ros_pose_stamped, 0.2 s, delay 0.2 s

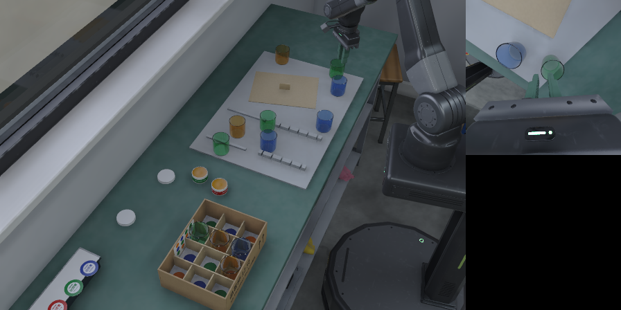R 373 -435 927, 0 0 -100, 58 -81 0, 18. Base. Camera 310 1194 2066, 20 -66 -72, -96 -28 -1
pose: {position: {x: 0.3725, y: -0.4352, z: 0.9270}, orientation: {x: -0.952, y: -0.305, z: 0.001, w: 0.002}}
gripper: {position: 0.0177}
base: {forward: 0.0000, left: 0.0000, turn_left: 0.000}

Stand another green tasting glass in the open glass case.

pose: {position: {x: 0.3723, y: -0.4322, z: 0.9050}, orientation: {x: -0.952, y: -0.305, z: 0.001, w: 0.002}}
base: {forward: 0.0001, left: 0.0001, turn_left: 0.000}
